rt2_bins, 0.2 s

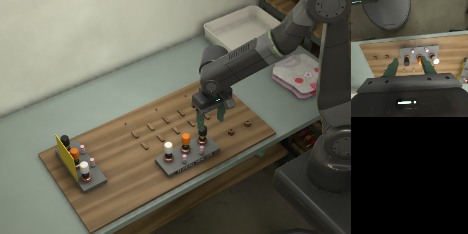R 351 232 966, 0 0 -100, 0 100 0, 61. Base. Camera -524 936 2091, 59 -39 -70, -55 -83 0

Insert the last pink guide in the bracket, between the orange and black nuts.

0 110 113 146 128 128 128 20 128 128 128
